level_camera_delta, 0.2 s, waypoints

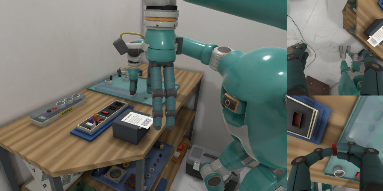R -47 398 885, -3 100 9, 2 -9 100, 6, tips 0 -13 130, 12 11 130, -12 11 130. L 30 174 342, 0 100 0, -13 0 99, 126, tips 0 75 145, 12 -74 147, -12 -74 147. Base. Camera 462, 1 42 91, 100 -3 0

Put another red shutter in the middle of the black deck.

R472497466503518501494t500509495i500492496m500492496 L500500500500500500500
